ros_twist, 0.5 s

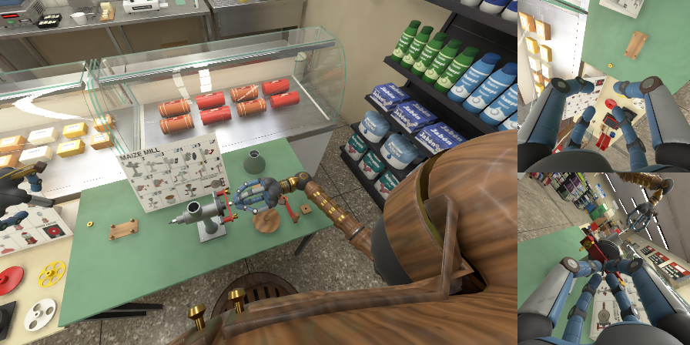R 457 -66 189, 0 100 0, 99 0 16, 18, tips 0 -19 179, 19 0 179, 0 18 179, -19 0 178. L 564 519 384, 37 21 -91, -35 -87 -34, 56, tips 0 38 179, 38 0 179, 0 -38 179, -38 0 179. Base. Camera 101 -22 900, 53 -19 -82, -34 -94 0

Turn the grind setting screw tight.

right_twist: {linear: {x: 0.000, y: 0.004, z: -0.001}, angular: {x: 0.00, y: -1.77, z: 0.00}}
right_gripper: {position: 0.018}
right_thumb: {thumb_x: 0.000, thumb_y: 0.000, thumb_z: 0.000}
right_index: {index_x: 0.000, index_y: 0.000, index_z: 0.000}
right_middle: {middle_x: 0.000, middle_y: 0.000, middle_z: 0.000}
right_ring: {ring_x: 0.000, ring_y: 0.000, ring_z: 0.000}
left_twist: {linear: {x: 0.000, y: 0.000, z: 0.000}, angular: {x: 0.00, y: 0.00, z: 0.00}}
left_gripper: {position: 0.056}
left_thumb: {thumb_x: 0.000, thumb_y: 0.000, thumb_z: 0.000}
left_index: {index_x: 0.000, index_y: 0.000, index_z: 0.000}
left_middle: {middle_x: 0.000, middle_y: 0.000, middle_z: 0.000}
left_ring: {ring_x: 0.000, ring_y: 0.000, ring_z: 0.000}
cmd_vel: {linear: {x: 0.000, y: 0.000}, angular: {z: 0.000}}
